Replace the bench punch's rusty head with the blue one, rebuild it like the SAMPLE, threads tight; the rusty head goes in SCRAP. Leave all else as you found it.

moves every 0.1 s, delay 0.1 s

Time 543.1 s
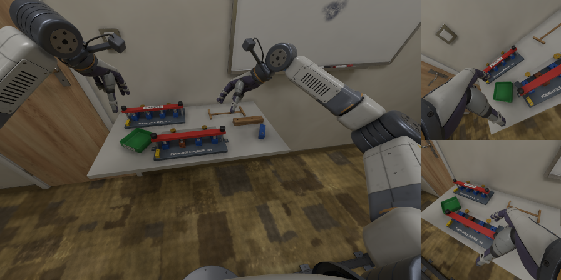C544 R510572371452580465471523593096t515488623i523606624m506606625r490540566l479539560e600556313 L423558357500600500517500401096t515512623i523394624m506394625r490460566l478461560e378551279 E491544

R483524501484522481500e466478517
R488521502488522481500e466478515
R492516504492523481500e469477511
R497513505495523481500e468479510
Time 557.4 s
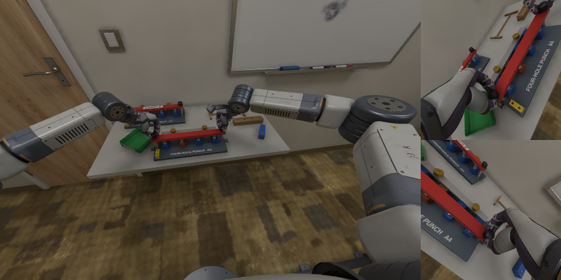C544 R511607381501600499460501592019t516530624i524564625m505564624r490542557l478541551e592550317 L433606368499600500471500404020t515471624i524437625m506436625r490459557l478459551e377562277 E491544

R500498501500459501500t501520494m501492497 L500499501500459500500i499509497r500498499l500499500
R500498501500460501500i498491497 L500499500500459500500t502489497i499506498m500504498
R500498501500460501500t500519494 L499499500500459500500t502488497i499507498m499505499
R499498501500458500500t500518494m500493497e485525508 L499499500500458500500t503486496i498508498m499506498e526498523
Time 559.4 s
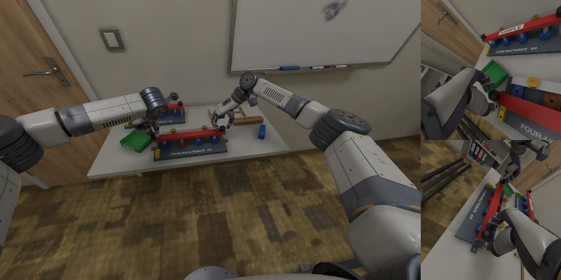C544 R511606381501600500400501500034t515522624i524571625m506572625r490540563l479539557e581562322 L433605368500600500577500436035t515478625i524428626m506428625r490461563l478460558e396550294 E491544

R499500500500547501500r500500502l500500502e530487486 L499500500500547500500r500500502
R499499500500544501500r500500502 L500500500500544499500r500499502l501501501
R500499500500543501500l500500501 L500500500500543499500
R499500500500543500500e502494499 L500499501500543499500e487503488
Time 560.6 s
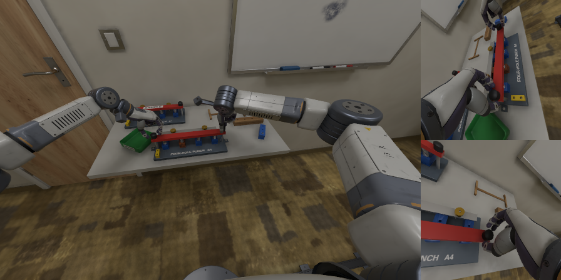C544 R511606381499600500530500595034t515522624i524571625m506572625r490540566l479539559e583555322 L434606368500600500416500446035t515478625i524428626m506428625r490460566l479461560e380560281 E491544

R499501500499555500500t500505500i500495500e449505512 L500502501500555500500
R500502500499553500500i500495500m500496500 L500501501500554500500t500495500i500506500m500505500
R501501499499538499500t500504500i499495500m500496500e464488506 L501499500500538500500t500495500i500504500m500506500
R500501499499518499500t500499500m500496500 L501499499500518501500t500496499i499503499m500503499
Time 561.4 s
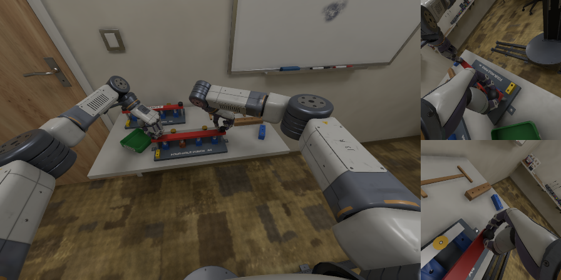C544 R511607381500600500590500543020t515529623i523565625m506565624r490540565l478539558e559554326 L434607368500600500403500525019t516471624i523437625m506437624r490460564l479461558e403562298 E491544

R501499500500463501500i498486496m500489496r500500497l501501498e534482495 L500499500501463501500t502473490i498514496m499512495r500500497l501499497
R501499500500449501500m500488495r500500497l501500498 L500499500501449500500t502474491i498513496r500500497
R501499500500445500500t503525491m500489496r500500497l500500498 L500499501501445499500t501477492m500510496r500500497l500500498e452501462
R501499500500447500500r500500497l500500498 L500499501501446499500t501481494i499510497m501508498r500500497l500500498
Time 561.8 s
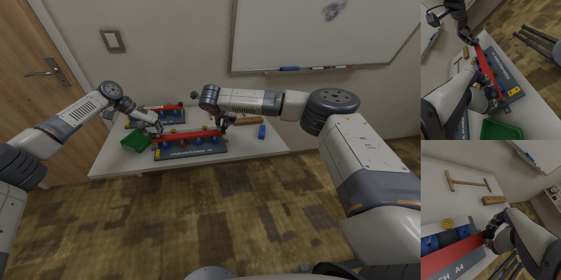C544 R511607381500600500557500582019t515530624i523564625m506564624r490540561l479540555e570550325 L434607368499600500403499474019t516471624i523438625m505437624r490460560l479460555e390564289 E491544

R501499500500450500500 L500499501501450500500t501484495i499508497m501506498l500500498
R500499501500453501500t501524491m500490496r500501498l500501498 L499499501501453500500t501488496i499506498m500505498r500499498l500499498
R500499501500455501500 L499500500501455500500t501490497i499505498m499504498
R500499501500456501500t500523492i499488496m500491496r500501498l500501498e525504488 L500500500501456499500m499505498l500499499
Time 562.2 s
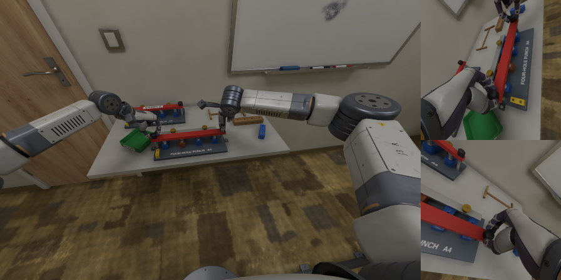C544 R511606381500600499491501600019t516530624i523564625m505563624r490541558l479541552e586550320 L434606368499600500443499418020t515471624i524437625m506436625r491460558l479460552e378560279 E491544

R500499501500457500500t500522492m500492496r499501499 L500500501500457499500t501485496i499508498m500507498r499499499l500499499
R500499501500457501500t500521493m500492497r499501499l500501499 L499499501500457500500t502479493i498511497m500510496
R500499501500458501500i498489497r499501499 L499499501500457500500t503477492i498512496m500511495r499499499
R500499501501459501500 L499499500500458500500t503478493i498511497m499510496r500498499
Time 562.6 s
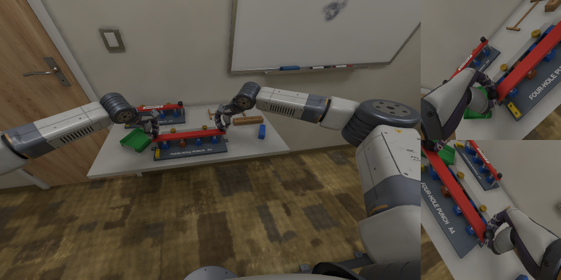C544 R511606381501600499436501577019t516530624i524563625m505564624r490542557l478542551e594552316 L434606368500600500499500400019t515471624i524438625m506436625r490459557l478459551e378557279 E491544

R500499501501458501500 L499499500500458500500t502480494i498510497
R500499502500458501500e484521508 L499499500500458500500t502481494i498509497m499509497
R500499502500455500500t500519494i498490497m501493497r500501500e472525513 L499499501500455500500t501483495m500508497
R500500501500450500500 L499499500500450500500t501485496i499508498m500507498
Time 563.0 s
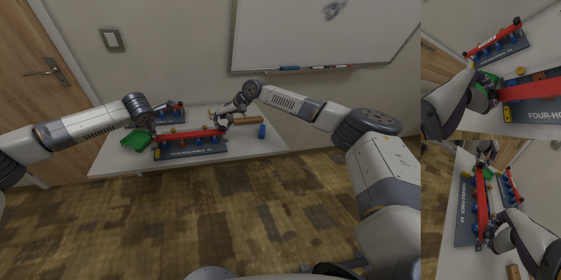C544 R511606381500600500404500528019t516530624i524564625m505564625r490542556l478542551e592559317 L434606368500600501555500417019t516471624i524437625m506436625r490457556l478459551e386557287 E491544

R499500501500446500500t499517495i498491497 L499500500500446500500t501487496i499507498m500505498
R499500501499446500500m500494498 L500500500499446500500i499506498e544492526
R499500500499454500500t499510497i499494498m500496498 L500500499499455500500t501492498i499503499m500503499e538481521
R499499500500472500500t500502500i500499500m500499500 L500499499500473501500t500499500i500501500m500501500
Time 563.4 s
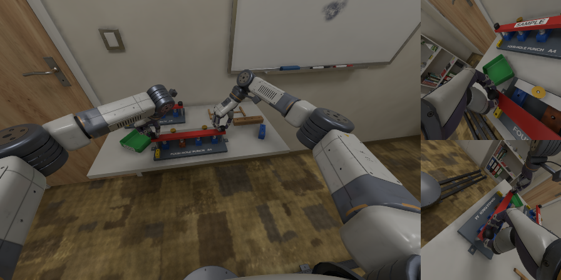C544 R512606381500600500410500457020t516529624i524564625m507564625r490543556l478542551e573563324 L434606368500600500597500476020t516471624i524437625m506436625r490457556l478459551e402558298 E491544

R499499500500489499500t500498500i500501500m500502500 L500499499500490501500t500502500i500498500m500499500
R499499499500497499500t499497500i500504500m500504500e494498501 L500499499500497500500t500504500i500496500m500497500e503491501
R499498499t499494500i500507500m500507500r500499501l500499501e496499501 L500498500t500506500i500492500m500493500r500501501l500501501e503487499
R500498500t498494500i499506500r500498504 Li500493500r500501502l501502503e501489500
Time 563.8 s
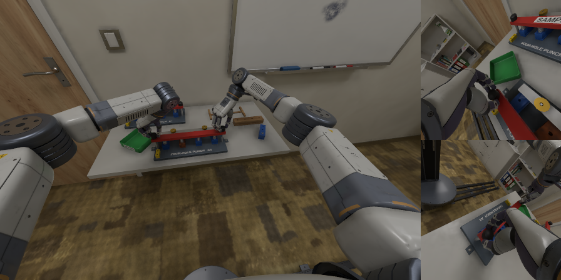C544 R511606381500600500418500442026t517526624i524567625m507567625r490543556l478542551e563561326 L434606368500600501600500493026t515475624i524434625m506434625r490457556l478459551e408553301 E491544

R500498500500508500500t499496500i499503500l501498505 L500498500500509500500t500502500r500502506l500502505e494489497
R500500500500527500500t499499500r500499507l501499503 L500499500500528500500r500501504e479484489
R501500500500544500500l501499506 L499499500500544500500r500503504l500500502
R502499499500553500500r500500504 L500500499499553500500r500502503l501500502
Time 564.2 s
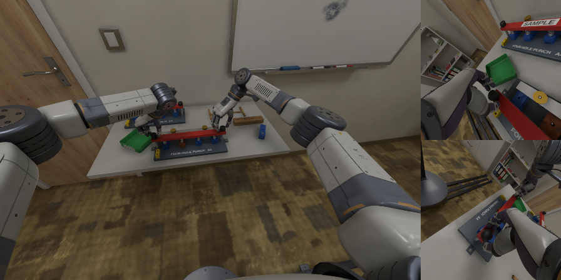C544 R511606381501600500407501463035t515522624i524572625m507572625r490540562l479540555e569562325 L434605368500600501595501469035t515478624i524428625m506428625r490459561l478461556e405547299 E491544

R500499499500555501500r500500502l500499504e553497481 L500499499500555500500r500501503
R499499499500552501500 L499500500500552500500
R499500499500548501500r500500501 L500500500500547500500r500499501l500500502
R500500500501545501500 L500500500500545499500r500499501
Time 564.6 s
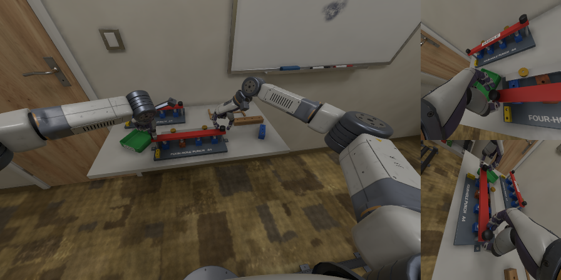C544 R511605381501600500406501535035t515522624i524572625m507572625r490540565l478539560e590562318 L433605368499600500549500413035t515478624i524428625m506428625r490461564l479461558e389546288 E491544

R500500500500544501500 L500500500500544499500r500499501
R499500500500544501500e502496499 L499500500500543499500r500500501
R499500500500543500500 L499500501500542499500
R499501501500542500500 L499500501500541499500
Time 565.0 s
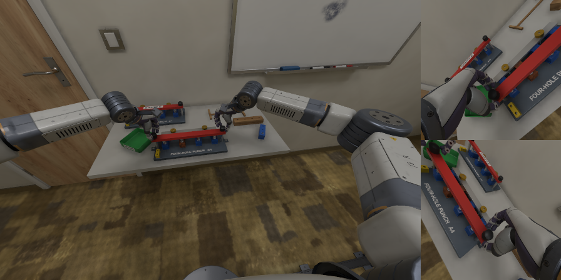C544 R511606381500600500444500583035t515522624i524572625m507572625r490540566l478539560e595558316 L434605368499600500489500401035t515478624i524428625m506428625r490460566l478461559e379549280 E491544

R500500501500541500500 L499501501500540500500
R500501500500541500500e478497511 L500501501501540500500
R500501500500541500500 L501501501501541500500e507521508
R500501501500542499500e467497514 L500500501500543500500e514531513
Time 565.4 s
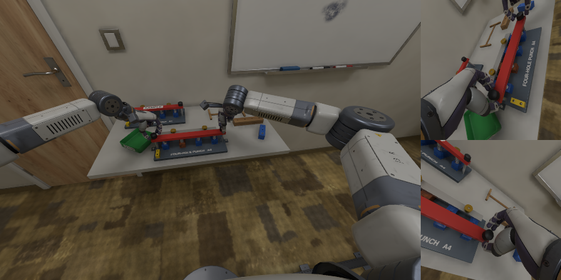C544 R511606381500600500499500600035t515522624i524572625m507572625r490540566l478539560e589558319 L434606368499600500437500422035t515478624i524428625m506428625r490460566l479461559e378553278 E491544

R500502501499547499500 L499502500499547500500e524532521
R499500501499552500500t500504500i500496500m500497500 L499501500500552500500t500496500i499504500m500504500
R499502499499554500500t500505500i500495500m500496500e450502512 L500502500500554500500t500495500i499506500m500505500
R500502499499554499500t500505500i500495500m500496500e450490509 L501501500500554500500t500495500m500505500
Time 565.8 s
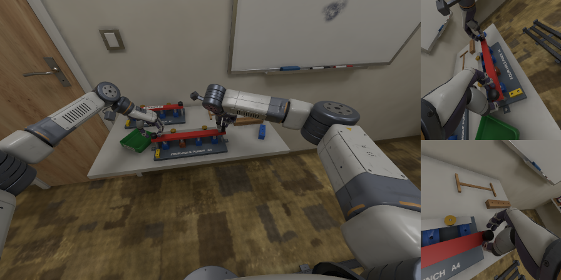C544 R511606381499600500562500579031t515524624i524570626m506570625r490540566l478539560e574558324 L433606368500600500402500480031t515476624i524430626m506430625r490460566l479461559e387564286 E491544

R500501499499540499500t500505500i500494500m500496500e462485506 L501500500500541501500t500495500i500505500m500505500
R500499500500520499500t500504500i500496500m500496500 L501499500500521501500t500499500i500501500m500501500
Rt500501500i500499500m500501500 Lt500492498i500504499m500503499r500499499l500500499
Rt501511497i499495498m500496498r500500499l501500499 Lt500482494i499508497m500507496r500500497l501500498
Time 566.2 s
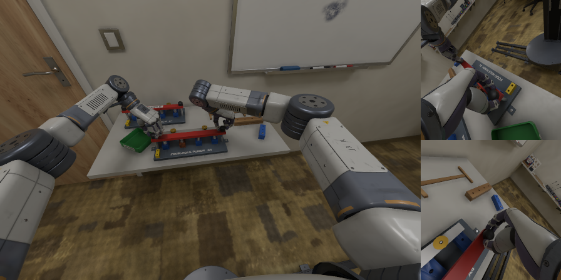C544 R511606381501600500590500543023t515528625i524565626m507566625r490540566l478539560e559554326 L434606368501600500403501526024t516474625i523435626m506435625r490460566l478461559e403561298 E491544

Rt502522492i498490496m499491496r500500497l501500497 Lt502472490i498512496m500512495l501500497
R500500500500486501500t503527489i498486495m499488495 L500499501501486501500r500500497
R501499500500465501500t503526490r500500497l501500497 L500499501501465501500t501474490i498513496m499512495r500500497l501500498
R501499500500450500500i498485495m500489496r500500497l501501497e545480492 L500499500501449500500r500500497l500500498e446507463
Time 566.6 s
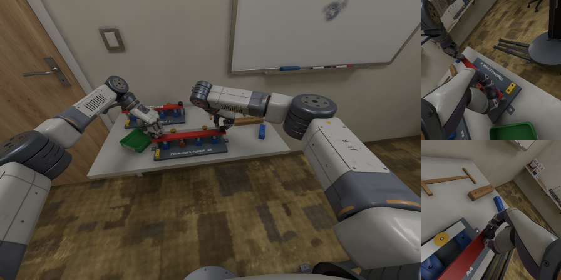C544 R511607381500600500584500555019t515530624i523565625m506564624r490540563l479539557e560554326 L433607368499600500401499513019t517470624i523437625m507436625r490460562l479461556e401562297 E491544

R501499501500446500500 L500499501501444499500r500500497l500500498
R501499501500446500500t502526490r500500497l500500498 L500499501501446499500t501476491i499512496r500500497l500500498
R501499501500450501500l500500498 L500499501501450499500t501477492m500511496l500499498
R500499501500453501500r500501497l500500498 L500499501501453500500t500479493i499511497m500510496r499499498l500499498e481484482
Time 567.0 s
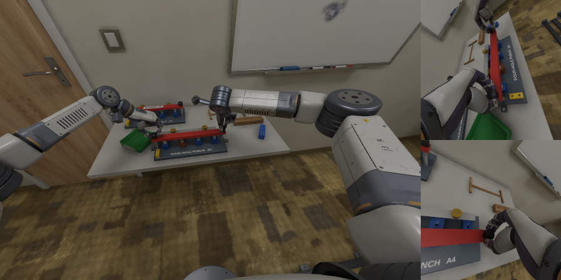C544 R511607381501600500525500597019t516530624i523564625m506564624r490540560l479540554e579549323 L434606368499600500418499442019t517470624i524437625m506436624r491460559l479461553e383563283 E491544

R500499501500455501500 L500499501501455500500t500480493i498509497
R500499501500455500500t502525491i499486496m500491497r500501498l500501499 L500499501500456499500t500482494m500509497l500499499e496493496
R500499501501456500500 L499499501500457499500t501484495i498507498m500508497r500499499l500499499
R500499501501457501500 L499499501500457500500
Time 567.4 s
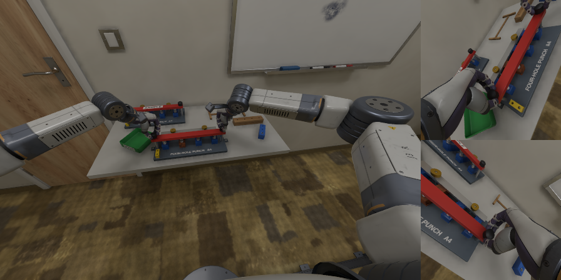C544 R511607381501600499463501593019t515530624i524564625m506564624r490541557l479540552e591551318 L434607368500600500468500405019t515471624i524437625m507436625r490459557l478459552e377559277 E491544

R500499501500458501500t502523492i498488496m500492497r500501499l500501499 L499499501500457500500r500498499l500499499
R500499501500459501500t501519494i497490497m500494498 L499499501500458500500e516496517
R499499501500459501500t501517495i498491497r499501499l500501499 L499499501500458500500t502483495
R499499501500458500500t501516495m499495498r499501499e485521507 L499499500500458501500
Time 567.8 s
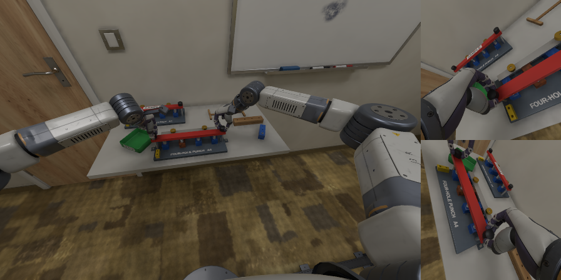C544 R511607381500600500417500556019t516529624i524564625m507564625r490542556l478541551e595555316 L434606368500600500527500404020t516471624i524437625m507436625r490457556l478458551e381558282 E491544

R500500501500456500500i499492497 L499499500500456501500
R500500500500451500500t500517495 L499499500500452500500e534498526
R499499500500448500500t500520493i498489497m500494497r500501500 L499499500500448500500
R499499500499446500500t500524491i497486496m500491496 L499500500500447500500e542493526
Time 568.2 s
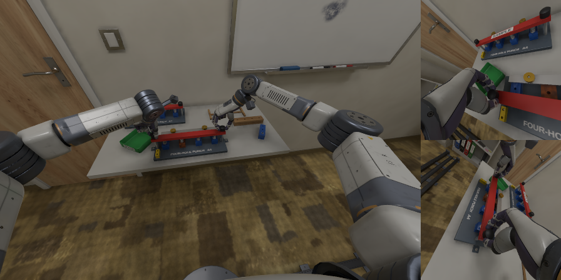C544 R512606381500600500400500496019t516530624i524565625m506564624r490543556l478542551e586562320 L434606368500600501579500439020t516471624i523437625m507436625r490457556l478458551e392558292 E491544

R499499500499451500500t500518494i498490497m500493497e435492518 L499500499500451500500t501488497i499505499m499506498e539485523
R499499499500469500500t500505499i500497499m500498500r500499500 L499499499500470501500t500497499i500501499m500502499e527484513
R499499499500486499500t500498500i501501500m500501500 L499499499499487500500t500501500i500499500m500499500
R499498499t500496500i500503500m500504500 L500498499500497500500t500503500i500496500m500496500e503493501
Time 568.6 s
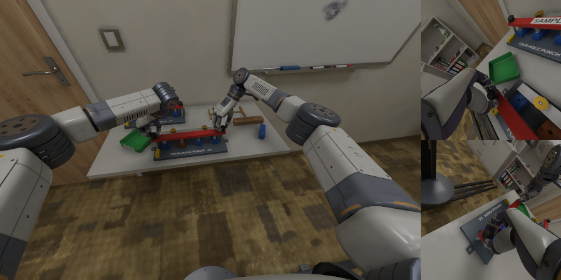C544 R512606381499600500417499443020t517529624i524565625m506564625r490543556l478542551e565560325 L434606368499600501600501491021t516472624i524437625m506436625r490457556l478458551e407553300 E491544

Rt500494500i500505500m500506500 L500498500500499500500t500504500i500494500m500494500e501492500
R499498499t499494500i499506500m500506500r500499502l500499501 L500498500t499505500i500493500m500494500r500502503l500501501e501491500
R500499499500505500500i499503500m500504501r500499506l501498505 L500499499500506500500r500502506l501502505e497487498
R501500500500523500500t499499500r500499505l500498504 L500499500500524500500t499502500r500501504l500502504
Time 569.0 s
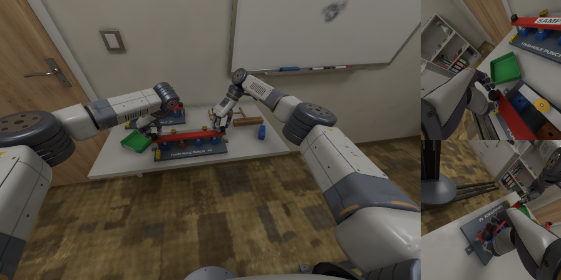C544 R511606381500600500418500442033t516523624i524571625m506571625r490541557l478541551e563560326 L433606368500600500600500492033t516477624i524430625m507429625r490459558l478459551e408551301 E491544

R501498501500541500500t499500500l501499506 L500498500500541500500r500500502l501501506e468486483
R501498499500551500500r500500502 L501499499500550500500r500500502
R500499499500553500500r500500502l501500504 L500500499500553500500l501501504
R500500499500551501500r500500502l500500502e543494482 L499501500500551500500t500499500r500500502l500500502
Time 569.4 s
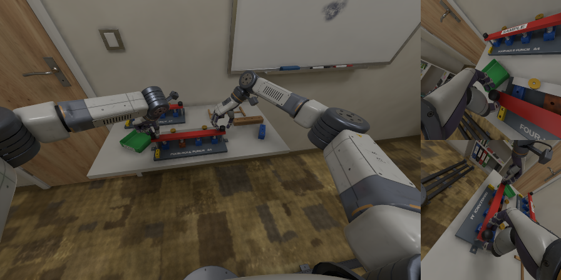C544 R511605381501600500400501495034t515522624i523571625m506572625r490541562l479539558e580562322 L434605368499600500580501440035t515478624i524428625m507428625r490459562l479461558e397545295 E491544

R499500500501548501500r500500502 L499501501500547500500r500500502l500500501
R499500500501544501500r500500502 L500500500500544499500r500500502
R500500499500543501500 L500500499500543499500r500500502
R500500500500543501500r500500501 L500499500500543499500
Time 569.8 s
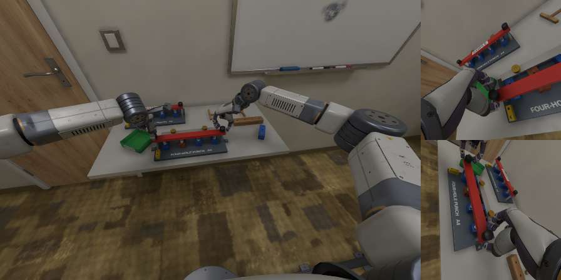C544 R511606381501600500418501558034t515522624i523571625m506572625r490541565l478539560e594559316 L434606368499600500525500403034t515478624i524428625m507428625r490459565l478461559e384547285 E491544

R500500500500543500500 L500500501500542500500
R499500501500542500500 L499501501500542500500
R500501501500541500500 L499501501500541499500
R500501501500541500500e480496511 L499501501500540499500
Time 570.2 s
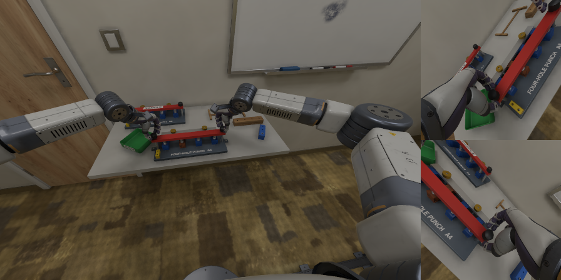C544 R511606381500600500465500594034t515522624i523571625m506572625r490541565l478539560e594555317 L434606368499600500466499406034t515478624i524428625m507428625r490459566l479461559e378550278 E491544

R500501500500541500500 L500501501500541500500
R499500500500542500500 L501500500501542500500e511528512
R500501500500545500500e463498514 L500500500500545500500e519534517
R499501501499550500500 L499502500500550500500
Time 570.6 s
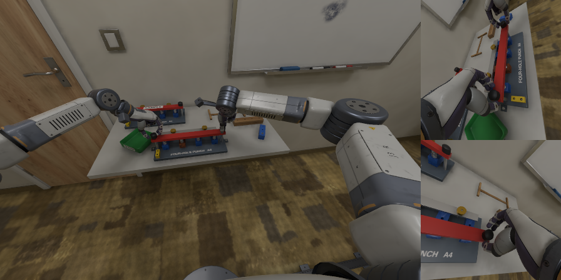C544 R511606381500600500523500597034t515522624i523571625m506572625r490541565l478539560e584554321 L434605368500600500420500440034t515478624i524428625m507428625r490459566l479461559e379557280 E491544

R499501501499553500500t500505500i500495500m500495500 L500502500500553500500t500495500i500504500m500504500
R500502499499554500500 L501502500500554500500
R500502499499548499500i500495500m500495500 L501500500500548501500t500495500i500504500m500504500
R500501499499528499500t500504500i500496500m500495500 L501499500500529501500t500496500i500504500m500504500
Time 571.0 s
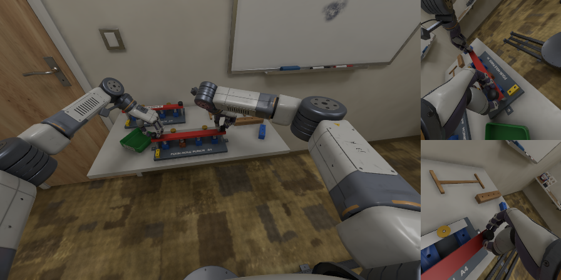C544 R512606381499600500582500557026t515526624i523567625m506567625r490541565l478539560e566555326 L434606368501600500400501509027t515474624i524432625m507432625r490459566l479461559e395563292 E491544

Re488480501 Lt500501500i500504500m500504500e515497508
R500500499500502500500t500504499m500498499 Lt500497499i500499500m499500500
Rt501514496i499493498m500494497r500500498l501500498 Lt500490497i499502499m500502499r500500499l500500499
Rt502525492i498488496m500489495r500500497 Lt501484496i499504499m500504498r500500497l501500497
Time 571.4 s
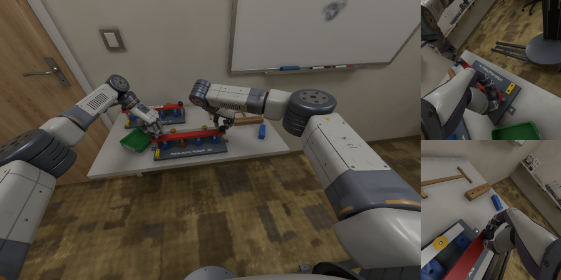C544 R511606381500600500591500542022t515528624i524565626m506565625r490541565l478539559e559551327 L434606368500600500403500526025t515474624i524434625m506434625r490459566l479461559e403562298 E491544

Rt502525490i498487495m500488494l501500497 Lt501486497
R501499500500499500500t503526490i498486495m500486494r500500497 L500499500500499500500t501484496i500506499m500506498r500500497l501499497
R501499500500484500500i498485495r500500497l500500498 L501500501500484500500t502481494i499507498m499508497r500500497l501500498e480500489
R501499501500463500500m499487495l500500498 L501500501501463500500t502478492i499509497m499509496l500500498
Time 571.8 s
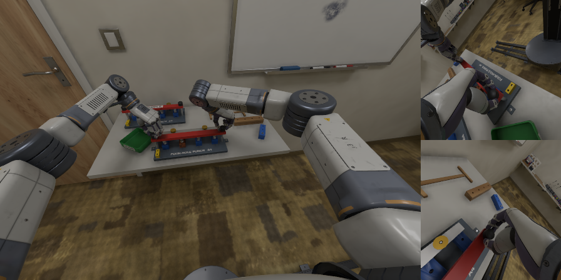C544 R511606381500600500590500545019t515530624i523564625m507564625r490541562l479539556e559551326 L433606368500600500403500523021t515471624i524436625m506435625r490459562l479460556e403562298 E491544

R500498501500449500500t503523492i498488496m499489496r500500497l500500498 L500499499501450500500t502475491i498510496m499510496r500500497l500500498
R500499501500445500500t503520494i499490497m499491497l500501498e551493488 L500499500501445500500i498511496l500500498
R500499500500446501500t502517495i499491497m500493497r500501497l500501498 L501499500500446499500t503474490i498513496m500512495r500499497l500499498
R500499500500451501500t502515496i499492498m500494498l500501498 L501499501501450499500l500499498
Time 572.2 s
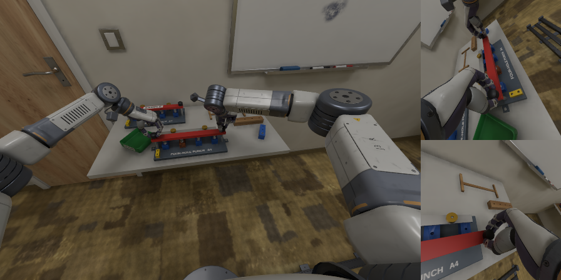C544 R511607381501600500540500592019t516529624i524563625m506563625r490540559l479540554e575550324 L433607368498600500410498456019t515470624i523435624m505436624r490460559l479460553e385563286 E491544

R500499501500454501500l500501498e535500486 L501499501501454499500
R500499500500456500500r500501499 L501499501501456499500m500511496r499499499l500499499
R500499500500456500500t501515496i499493498m500495498l500501499e523501489 L501499501500456499500
R500499500500457501500t500513496r499501499e519499490 L501499501500457499500e503493504
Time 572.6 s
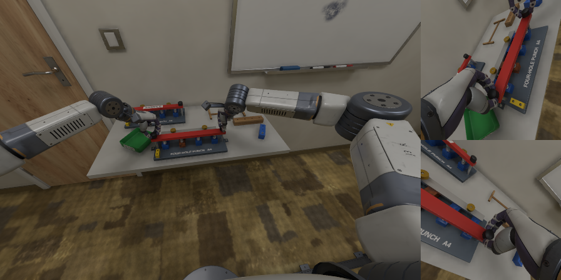C544 R512606381501600499476501597020t516529624i523564625m506563625r490542557l478541551e589549319 L433606368499600500455500410019t515470624i523436625m506436624r490458557l478459552e377559278 E491544

R500499500500458501500t500512497i499493498m500495498r499501499 L500499501500458500500t503475491r500499499
R500499500501460501500 L500499501500459500500
R500499501501460500500t500514496i499492498 L500499501500459500500t503477492i499511497m500510496l500500499
R500499501500459500500 L500499501500458500500t502478492i499510497m500509496
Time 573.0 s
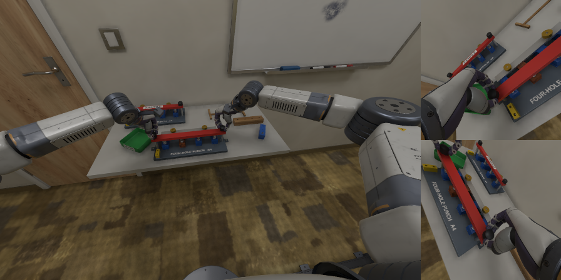C544 R512606381500600500427500568020t516528624i523564625m506563625r490543556l478542551e595551316 L434606367500600500512500401019t515470624i523436625m506436625r490457556l478458551e379557280 E491544

R499499501500458500500m500494498e485530507 L500499501500457501500t502479493m500508497
R499499500500455500500m500495498e475533511 L500499501499454501500t503481494i498509497
R500500500500450500500 L499499501499450500500m499507497e539499530
R500500500500446500500t499512497i499494498m500496498 L499499501499446500500t503482495i499508498
